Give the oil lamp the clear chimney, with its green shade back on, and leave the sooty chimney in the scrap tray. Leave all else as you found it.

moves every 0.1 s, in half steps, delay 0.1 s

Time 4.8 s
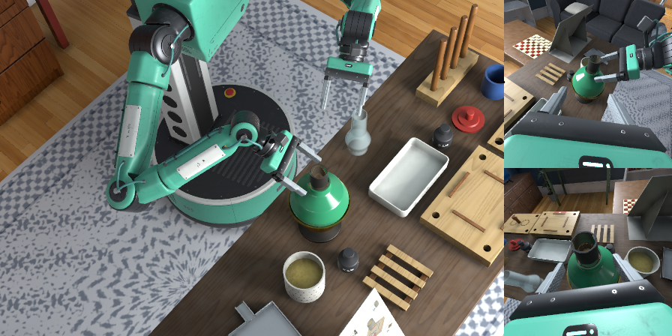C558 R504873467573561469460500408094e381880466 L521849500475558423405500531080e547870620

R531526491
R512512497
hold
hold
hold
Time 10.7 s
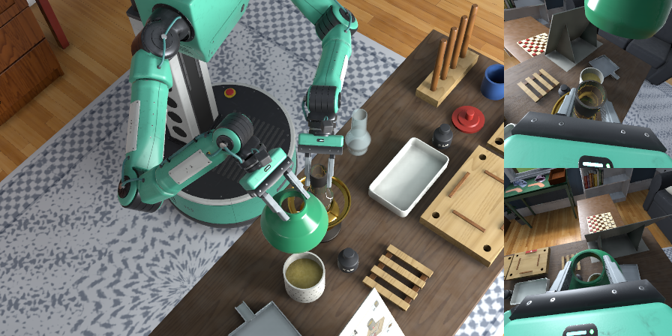C558 R493829423559561447433500426059e395861457 L505872460489558419401500514043e525871592

L509436504500498500500
L522432507500494500500e503462487
L553450515500488498500e512472499
L583472522500484498500
L607490527498480500500
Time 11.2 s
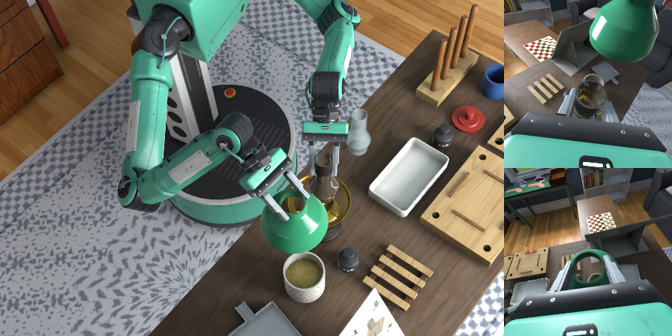C558 R493829423559561447433500426059e395861457 L510858461492558419400500509043e527864591

L611504530498476500500
L610516535500474500500
L605524540500474500500
L599536547500474500500
L591548551500474500500
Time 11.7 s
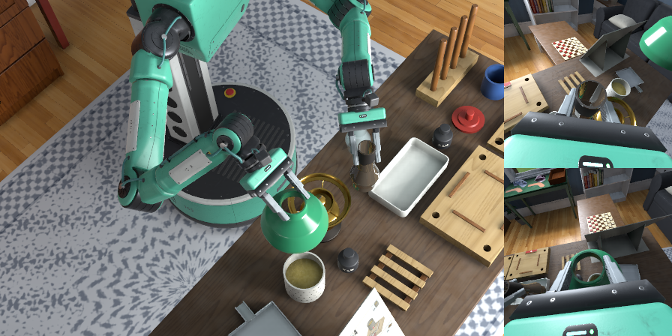C558 R493829423559561447433500426059e395861457 L539860468509558419401500488043e536864600

L584560553500476500500
L575572551500478498500
L563584543500480498500
L551592536500482500500
L535598527500488500500
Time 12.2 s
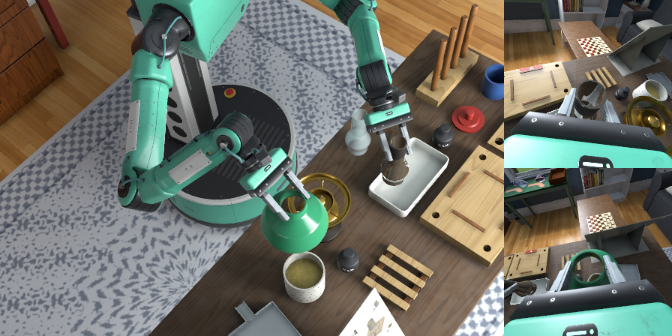C558 R493829423559561447433500426059e395861457 L561879481527557423406500467043e541877614

L520600518500494500500
L508586510
L503564505500498500500
L499540504
L497528503
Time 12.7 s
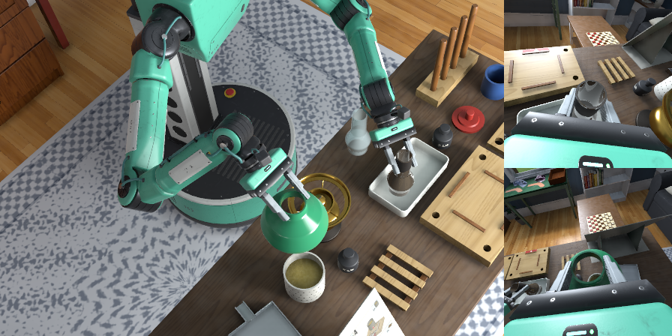C558 R493829423559561447433500426059e394861457 L566899483531558424407500462043e538885617

L498514502
hold
hold
hold
L500500502500500500500
hold
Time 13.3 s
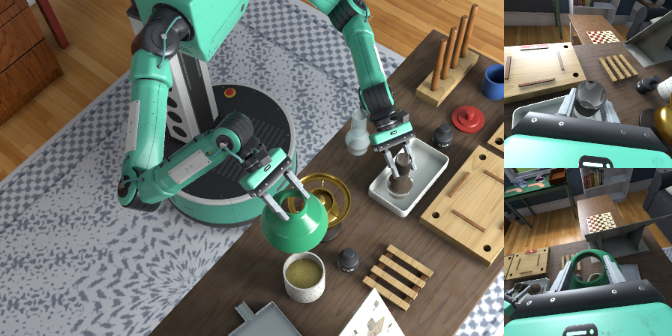C558 R493829423559561447433500426059e395861457 L566902483531557424408500462043e537886617

L498500502
hold
hold
hold
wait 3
L500500502500500500537
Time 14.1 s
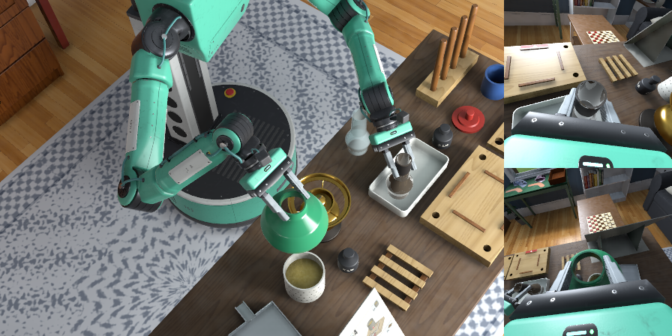C558 R493829423559561447433500426059e395861457 L566902483531557424408500462043e537886617

hold
hold
hold
L494494512
L488486527
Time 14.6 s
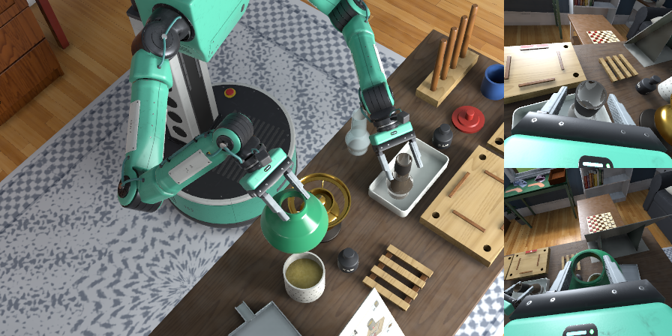C558 R493829423559561447433500426059e395861457 L566902483531558424408500462080e537886617

L480472548
L472456566
L463444574500502500500
L454440576500506500500
L445442574502508500500
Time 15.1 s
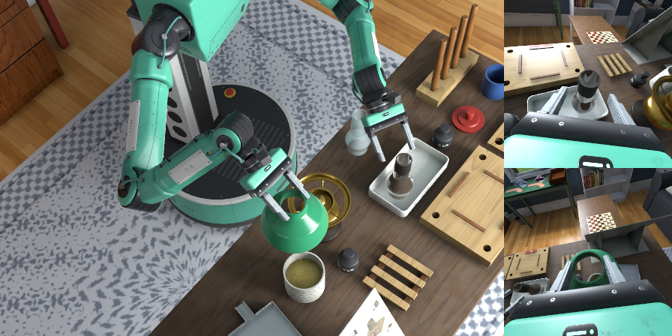C558 R493829423559561447433500426059e395861457 L560893496531557424407500462080e541888628

L438446571502510500500
L434454572500510500500
L436466578500510502500
L439488585500508502500
L447510592500506500500
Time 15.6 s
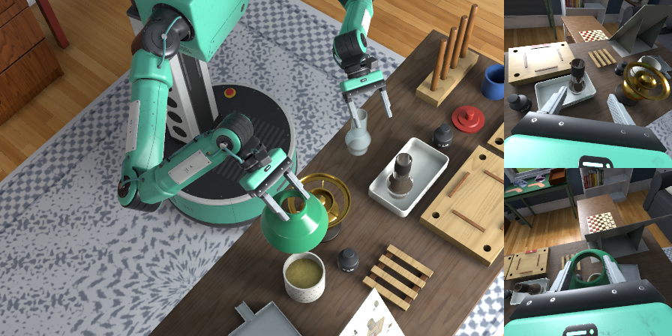C558 R493829423559561447433500426059e394861457 L545880515525558422405500470080e546889642

L459532591500504500500
L470546587
L479548572
L488540554
L493526532500498500500
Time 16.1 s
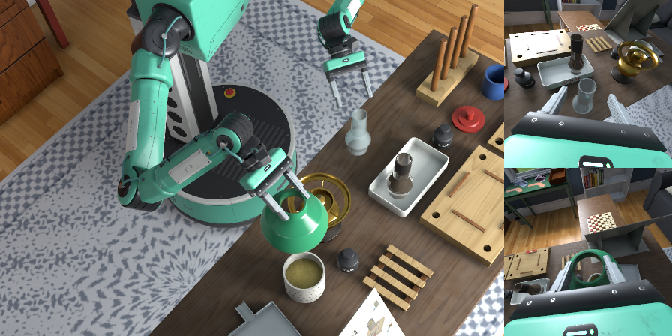C558 R493829423559561447433500426059e395861457 L535888537523558422404500472080e543896662

L497514515
hold
hold
hold
L504514483
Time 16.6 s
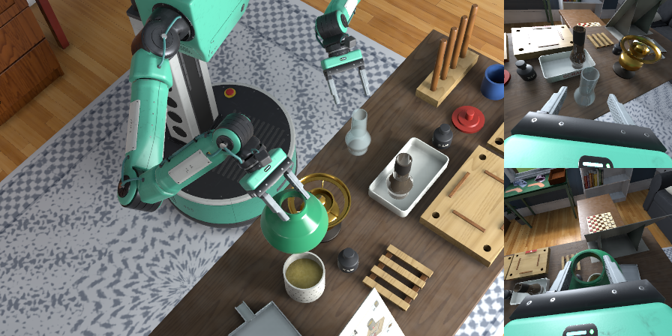C558 R493829423559561447433500426059e394861457 L534891540523558422404500471080e542898667

L511530459e501502467
L517546439
L520552432
L517546439
L513534456
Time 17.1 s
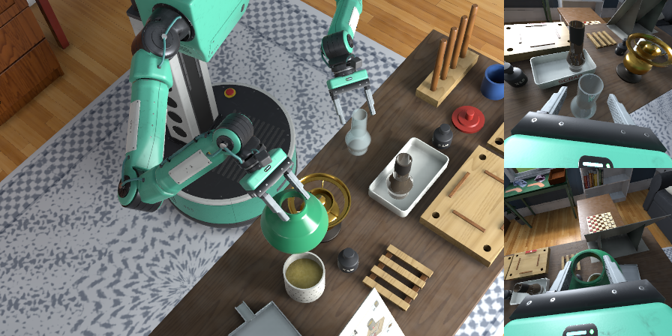C558 R493829423559561447433500426059e395861457 L538900527523558422404500471080e540900659

L505518478
hold
hold
hold
L500500502500500500460
L500500502500500500460
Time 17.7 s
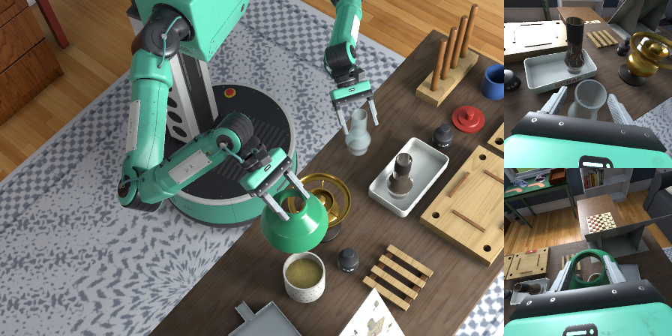C558 R493829423559561447433500426059e395861457 L539904522523558422404500471080e539901654

L498500502500500500460
L498500502
hold
hold
L498496502500500500494
L500478502
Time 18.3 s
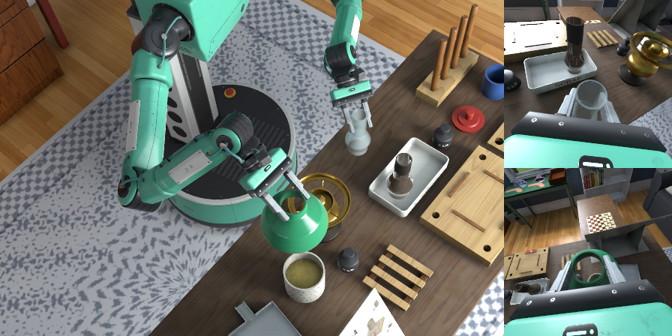C558 R493829423559561447433500426059e395861457 L539904522523558422404500471043e539901654

L500452500
L497424497
L492406490500502500500
L482400473
L469406456498504500500e519444422
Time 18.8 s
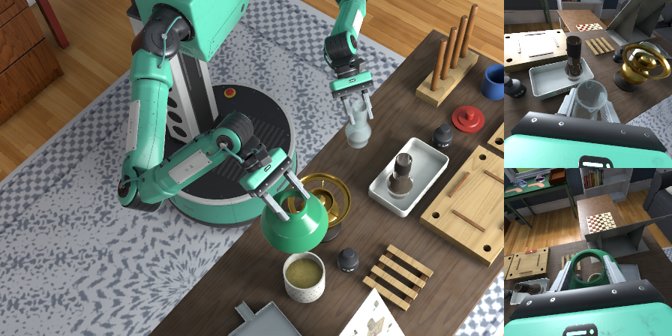C558 R493829423559561447433500426059e395861457 L539889521523558422404500472043e543895649

L460420439498506500500e509448412
L455432428500506498500
L449444419500506498500
L446452416498508500500
L445464412498512500500
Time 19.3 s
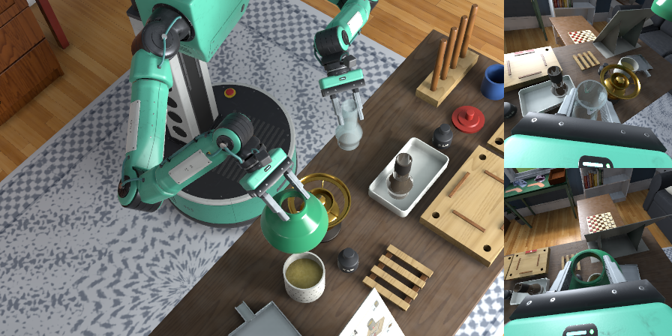C558 R493829423559561447433500426059e395861457 L529869504520558421403501476043e544883626

L447470409498518500500
L448474405498522500500
L450476405500524500500
L450482405500528500500
L452488406498530500500
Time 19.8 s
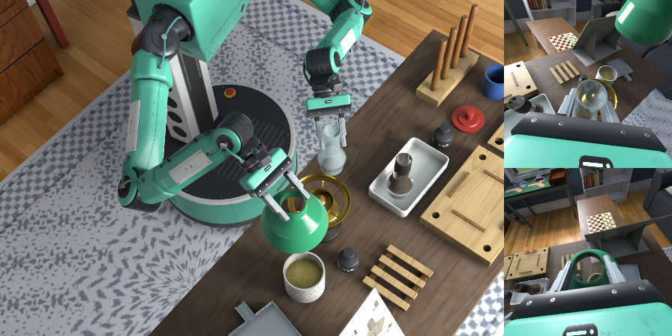C558 R493829423559561447433500426059e395861457 L515861479506558419400500492043e536872604

L459506419498526500500
L469522437498520498500
L482536465498512498500
L493540489
L500528502
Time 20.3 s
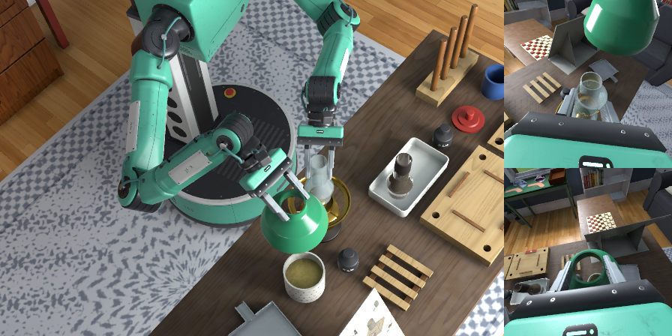C558 R493829423559561447433500426059e395861457 L505864460490558419401500513043e526866591

L501510506
hold
hold
hold
L500506502
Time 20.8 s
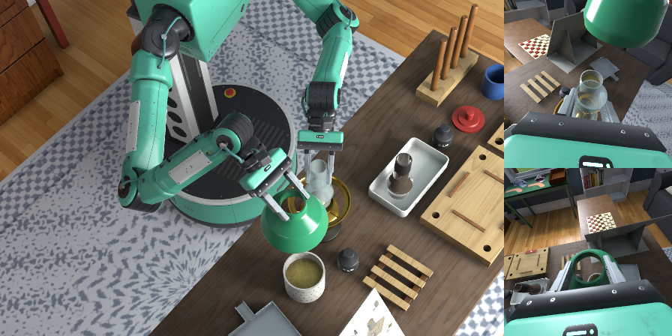C558 R493829423559561447433500426059e395861457 L505868460490558419401500513043e526868592

L500510502
L498512502
L498510502
L499510504
L499512504
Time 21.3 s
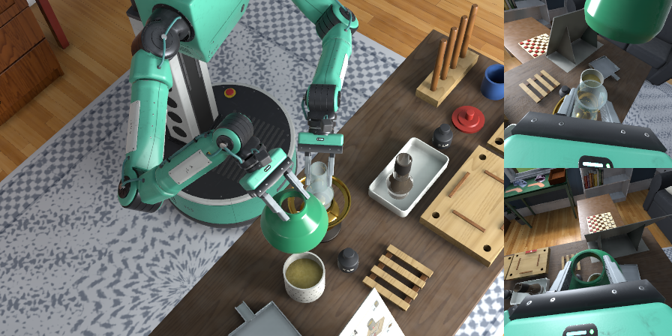C558 R493829423559561447433500426059e395861457 L505870459490558419401500513043e526869592

L499512504
L499512504
L499512504
L498512502
L498500502
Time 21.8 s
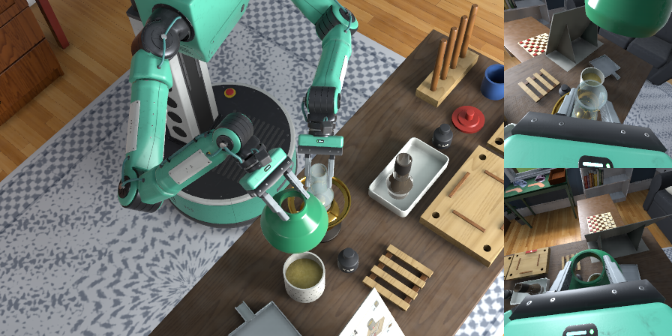C558 R493829423559561447433500426059e395861457 L505872459490558419401501513043e526871592

hold
hold
hold
hold
hold
L501500504500500500537
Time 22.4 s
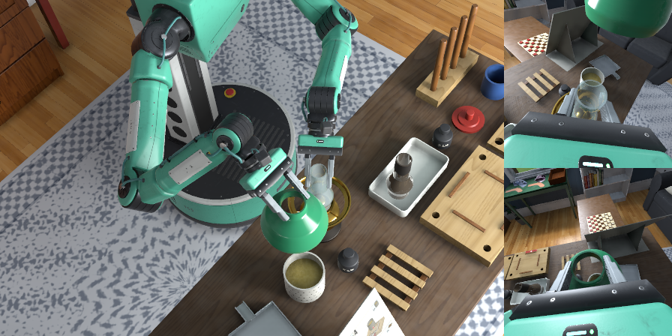C558 R493829423559561447433500426059e395861457 L505872459490558419401500513043e525871592

hold
hold
hold
R503500512500498500500 L498494511
R510500535500494500500 L500482527
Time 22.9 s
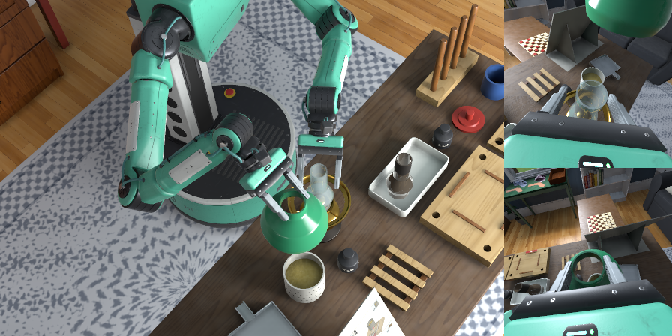C558 R493829423559561447433500426059e395861457 L505872460490558419401500513080e526871592

R522502563500488500500 L505468550
R534502589500480500500 L512452573500502500500
R543504607500476498500 L522446587500506502500
R544506615500474498500e546518504 L534452595500514502500
R544518611500474500500e549526507 L546466594500524500500
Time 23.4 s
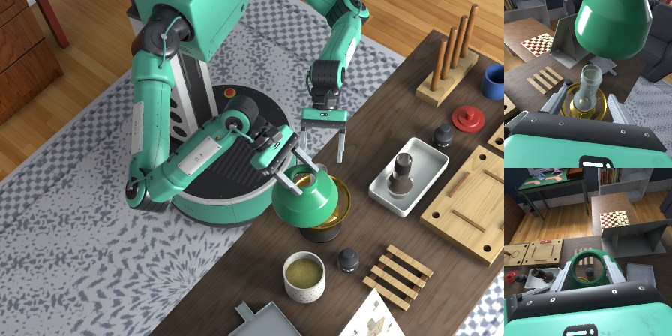C558 R501830443566561457445501417059e399863457 L508862475487558419401500516080e534871601

R540538604500476500500 L557478590500530500500
R532562587500480500500 L557486579500528502500
R519584557500488500500 L545492562500524502500
R507592529500494500500 L527494539500516500500
R501578512e471536515 L510498518
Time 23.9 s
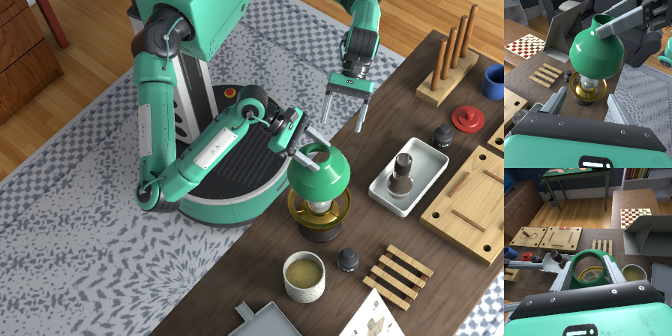C558 R509845464572561468459500409059e403872460 L522857495469558424407499537080e546871618

R497550505 L502500508500502500500
R498522502 L501500504
hold
hold
hold
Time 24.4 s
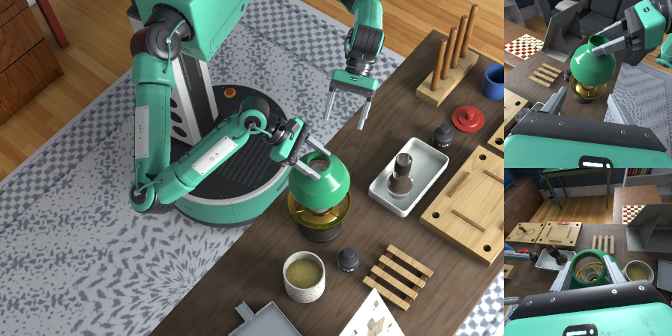C558 R509854465573561469460500408059e398877463 L522857496468558425408499539080e547871620

R498518502
R498536502
R497554505
R497560505e478524513
R497564505e479526515
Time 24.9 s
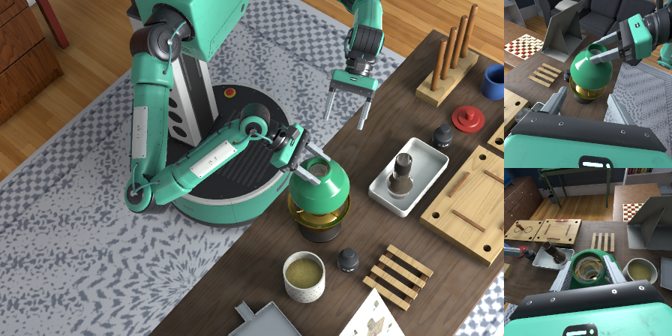C558 R509862465573561469460501408059e394879464 L522857496468558425408499539080e547871620

R498562502e479522515
R498552502e484516512
R498540502
R499530504
R499522504
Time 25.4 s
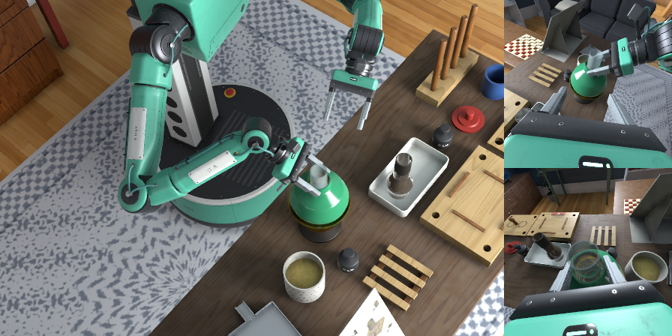C558 R509876464573561469460501408059e388885468 L522857496468558425408499539080e547871620

R497512503
R497506503
R498506502
hold
R498500502500500500500
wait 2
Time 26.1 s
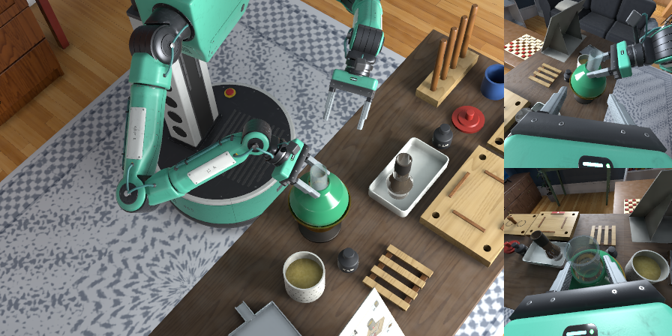C558 R509877465573561468460500408059e386885468 L522857496468558425408499539080e547871620

hold
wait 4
R498500502500500500535
hold
hold
hold
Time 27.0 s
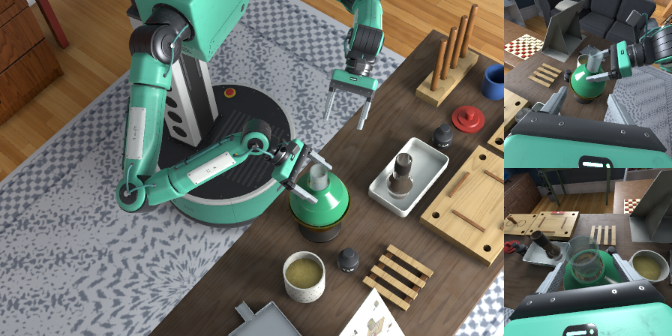C558 R509877465573561468460500408094e386885468 L522857496468558425408499539080e547871620

hold
R490494508
R474484514500500502500
R454466523
R437446531e458460487
R425436533e448448487
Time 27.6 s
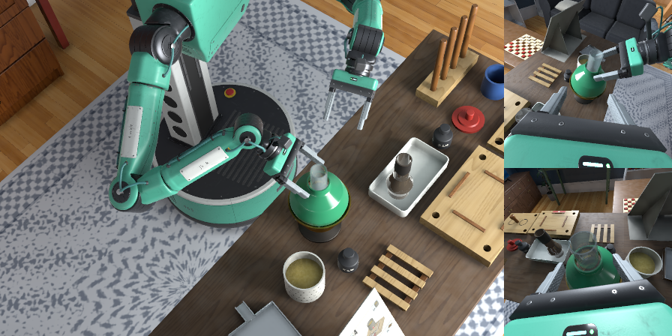C558 R502872468572561468460500408094e383882467 L522857496468558425408499539080e547871620

R424436534e442442488
R435446531500500500500e451446493
R452460525e464462496
R472476514
hold
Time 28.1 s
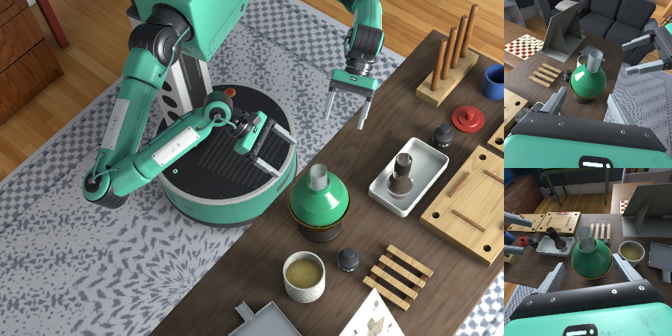C558 R486859475573561468460500408094e369869465 L522857496468558425408499539080e547871620

R497500503
hold
hold
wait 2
R498500500
hold
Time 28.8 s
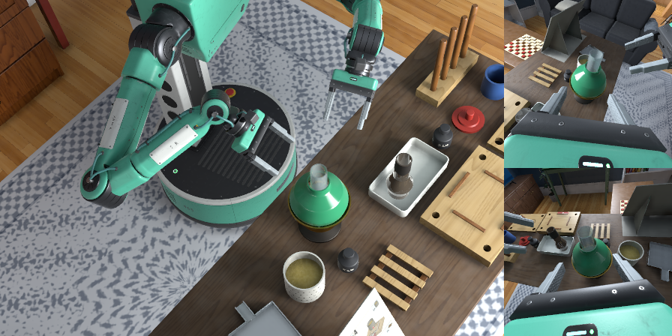C558 R486858475572561468460500408094e368868465 L522857496468558425408499539080e547871620

hold
hold
R498502502
hold
hold
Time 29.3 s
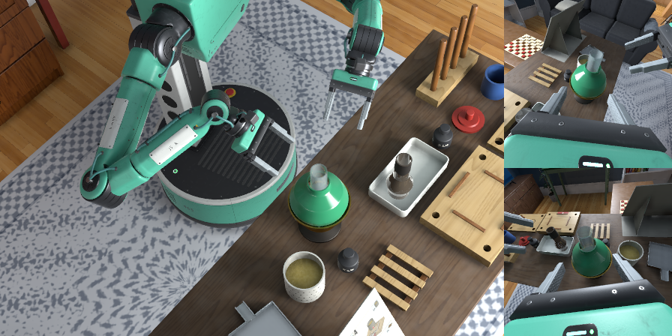C558 R486858475572562468460500408094e368868465 L522857496468558425408499539080e547871620

hold
hold
hold
hold
hold
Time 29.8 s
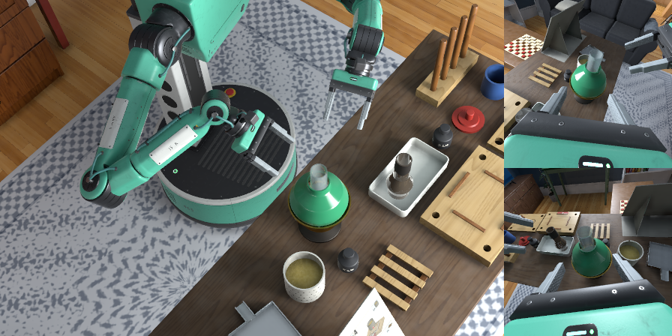C558 R486858475572561468460500408094e368868465 L522857496468558425408499539080e547871620

done
